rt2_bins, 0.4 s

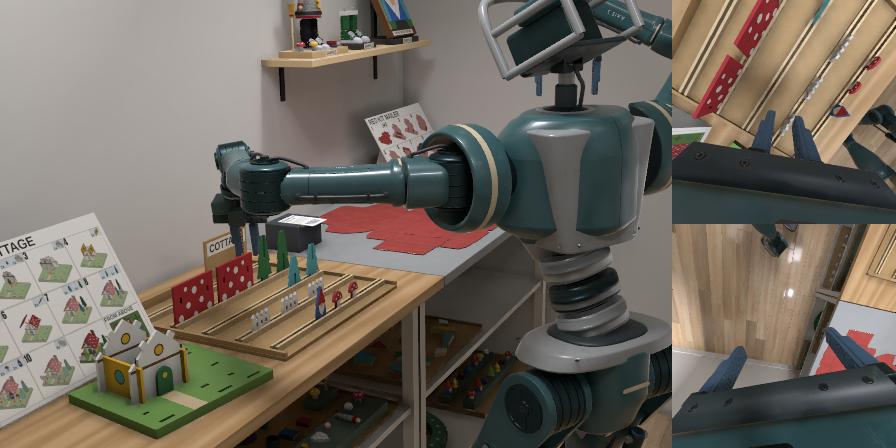R 362 -328 1257, 0 -1 -100, 58 82 0, 110. L 534 391 977, 18 -17 -97, -63 -77 2, 25. Base. Camera -1127 1137 1510, 84 -48 -26, -51 -86 -3

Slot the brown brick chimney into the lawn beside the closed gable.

0 128 128 128 128 128 128 0 136 126 129 128 128 126 197 128 128 128
